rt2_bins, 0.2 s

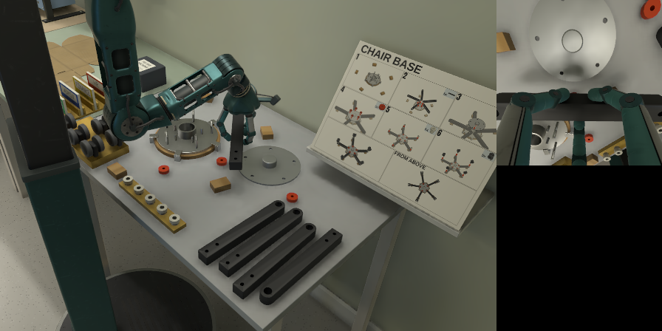R 388 29 891, 1 -2 -100, -86 -51 0, 39, tips 0 -25 150, 21 12 150, -29 17 152. Base. Camera -146 -925 1640, 40 68 -61, 88 -48 4

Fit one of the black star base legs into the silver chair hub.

0 130 167 128 129 129 158 214 128 128 128 128 128 128 128 128 128 128 128 128
